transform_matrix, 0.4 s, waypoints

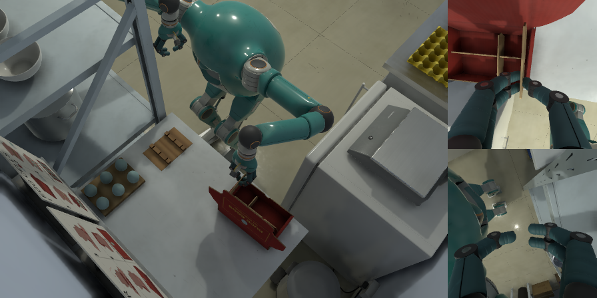R 283 -63 199, 8 0 -100, 97 -25 8, 18, tips 0 -18 130, 12 16 130, -12 17 130. L 422 494 130, 16 10 -98, 19 -98 -7, 0, tips 0 7 145, 12 -8 146, -12 -8 147. Base. Camera 843 804 1376, -33 -31 -89, -74 67 4
right matrix: 0.245 0.966 0.083 0.283 0.969 -0.245 -0.003 -0.063 0.017 0.081 -0.997 0.199; gripper: 0.018; thumb: 0.000 -0.018 0.130; index: 0.012 0.016 0.130; middle: -0.012 0.017 0.130
left matrix: 0.969 0.186 0.163 0.422 0.171 -0.980 0.102 0.494 0.179 -0.071 -0.981 0.130; gripper: 0.000; thumb: 0.000 0.007 0.145; index: 0.012 -0.008 0.146; middle: -0.012 -0.008 0.147
base: 0.000 0.000 0.000

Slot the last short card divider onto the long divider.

right matrix: 0.245 0.966 0.083 0.283 0.969 -0.245 -0.004 -0.063 0.017 0.081 -0.997 0.199; gripper: 0.017; index: 0.012 0.017 0.130
left matrix: 0.967 0.194 0.162 0.410 0.179 -0.978 0.103 0.633 0.179 -0.071 -0.981 0.105; thumb: 0.000 -0.006 0.138; index: 0.012 0.000 0.142; middle: -0.012 0.003 0.142
